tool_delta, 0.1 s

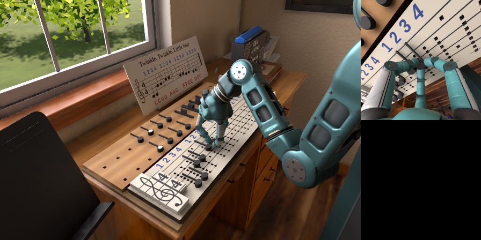R 90 482 642, -2 100 0, 95 2 -30, 14, tips 0 -15 151, 14 8 152, -13 8 152. Base. Camera 528, -2 53 85, 100 3 0

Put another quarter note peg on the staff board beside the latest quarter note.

R500501504500500500486t500510495i486492492m513490492 B500500500
